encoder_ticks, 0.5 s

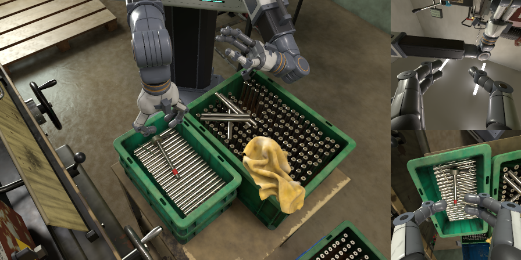R joints -18 95 254 0 -94 -111, 693 46 988, 2 1 -100, -63 78 0, 28, tips 0 -24 130, 12 22 130, -12 22 130. L joints 29 67 60 -66 111 -18, 501 182 1105, 26 -83 49, 95 32 5, 50, tips 0 34 146, 12 -33 147, -12 -33 147. Torso joints 659. Camera 1119 163 1617, -56 -5 -82, -12 99 3
1838,3134,254,2052,978,790,28,0,-24,130,12,22,130,-12,22,130,2378,2816,60,1302,3307,1843,50,0,34,146,12,-33,147,-12,-33,147,659

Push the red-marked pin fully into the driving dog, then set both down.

done
